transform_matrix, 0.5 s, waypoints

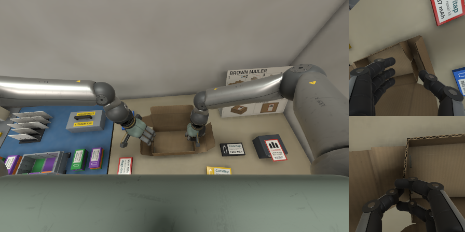R 418 -111 63, 0 -3 -100, -6 100 -3, 15, tips 0 -14 145, 23 -10 129, 0 18 147, -23 -14 129. L 376 144 163, -3 -24 -97, 42 88 -23, 45, tips 0 32 145, 23 -30 146, 0 -30 146, -23 -30 146. Base. Head 0 60. Camera 121 0 813, 50 0 -87, 0 -100 0
right matrix: -0.998 -0.065 -0.003 0.418 -0.065 0.998 -0.026 -0.111 0.005 -0.026 -1.000 0.063; gripper: 0.015; thumb: 0.000 -0.014 0.145; index: 0.023 -0.010 0.129; middle: 0.000 0.018 0.147; ring: -0.023 -0.014 0.129
left matrix: -0.909 0.416 -0.033 0.376 0.411 0.879 -0.244 0.144 -0.073 -0.235 -0.969 0.163; gripper: 0.045; thumb: 0.000 0.032 0.145; index: 0.023 -0.030 0.146; middle: 0.000 -0.030 0.146; ring: -0.023 -0.030 0.146
base: 0.000 0.000 0.000
head: 0.001 1.046

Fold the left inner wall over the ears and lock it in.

right matrix: -0.998 -0.065 -0.017 0.412 -0.065 0.997 -0.031 -0.111 0.019 -0.029 -0.999 0.053; index: 0.023 -0.002 0.136; middle: 0.000 0.019 0.147; ring: -0.023 -0.004 0.136
left matrix: -0.999 -0.047 0.022 0.366 -0.052 0.926 -0.373 0.235 -0.003 -0.374 -0.927 0.131; thumb: 0.000 0.032 0.144; index: 0.023 -0.031 0.146; middle: 0.000 -0.031 0.146
